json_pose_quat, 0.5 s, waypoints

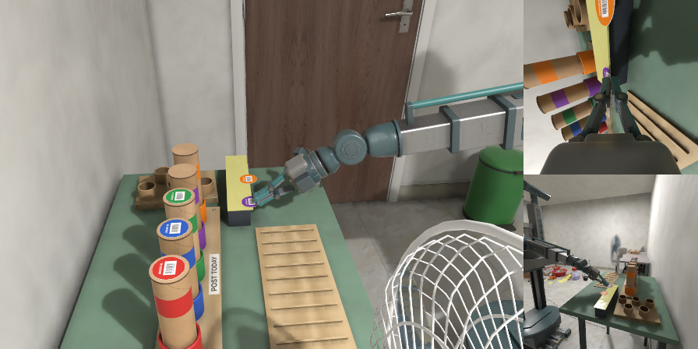R 850 -73 58, 85 0 -53, -53 0 -85, 0. Base. Camera 923 723 599, -8 -85 -51, -100 9 0
{"arm": {"position": [0.850, -0.073, 0.058], "rotation": [0.343, -0.618, 0.619, -0.342], "gripper": 0.000}, "base": [0.000, 0.000, 0.000]}

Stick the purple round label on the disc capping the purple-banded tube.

{"arm": {"position": [0.853, -0.073, 0.061], "rotation": [0.278, -0.650, 0.651, -0.277]}}
